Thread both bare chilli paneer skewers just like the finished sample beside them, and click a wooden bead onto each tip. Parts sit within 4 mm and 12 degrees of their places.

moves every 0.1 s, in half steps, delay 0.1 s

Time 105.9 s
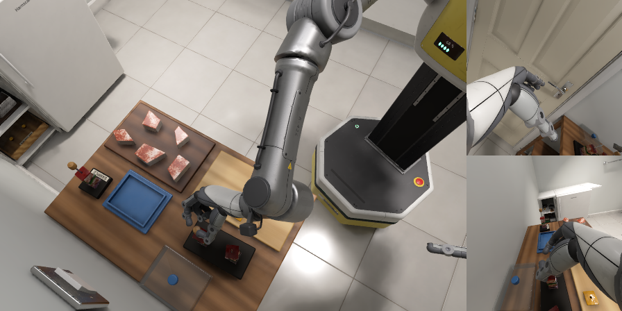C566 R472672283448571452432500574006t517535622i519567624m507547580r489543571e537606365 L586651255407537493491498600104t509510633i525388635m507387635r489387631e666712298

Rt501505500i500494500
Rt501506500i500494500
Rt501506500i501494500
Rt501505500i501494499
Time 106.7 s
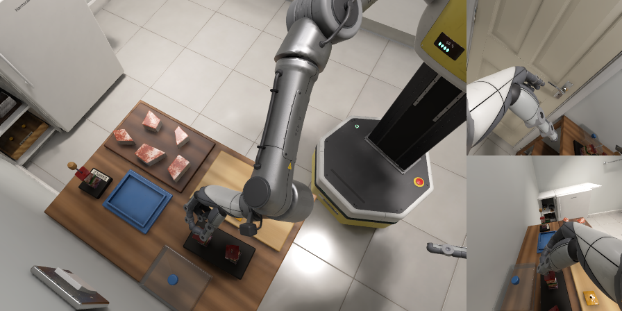C566 R472673283448571452432500574000t519545622i520556624m507547578r489544569e537606365 L586651255407537493491498600104t509510633i525388635m507387635r489387631e666712298

R501510504t500501499m500500497r500500497
R501510504m500500497r500500497
R501514504t502512495i502488493r500501498
R501518504t505522489i505479486m500500497r500501498
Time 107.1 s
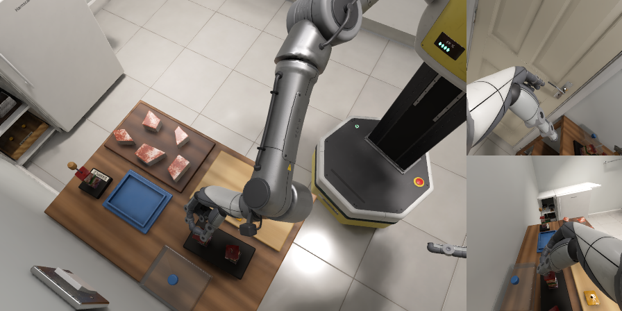C566 R472674283448570452432500574000t519544622i520556624m507547574r489544566e537607364 L586651255407537493491498600104t509510633i525388635m507387635r489387631e666712298

R502520506t506526485i504475480m500500497r500501497
R500524506t503526486i501476482m500500497
Rt503526486m500500497r500501497
Rt503527487i505476483m500501497
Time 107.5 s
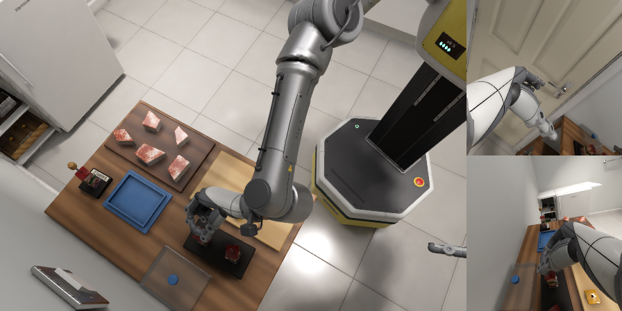C566 R472674282447570451433500574000t519545620i520554622m507547571r489545563e537608364 L586651255407536493491498600104t509510633i525388635m507387635r489387631e666712299

Rt503527487r500501498
Rt503527487
R500522506t505524488i505479484r500501499
R500514506t504518492i504484489m500501499
R500504506t503514493i503487491
